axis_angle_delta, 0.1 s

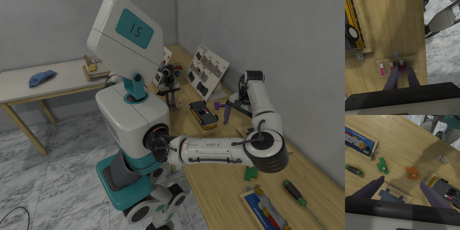R 400 -299 934, 0 0 -100, 0 100 0, 128. L 392 216 785, 0 0 -100, -95 32 0, 25. Base. Camera -156 -571 1506, 44 62 -65, 79 -61 -5

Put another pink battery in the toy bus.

right position: 0.0 0.0 0.0
left position: 0.0 0.0 -0.4; rotation: -0.55 -0.80 -0.23 0.2
base: 0.0 0.0 0.0
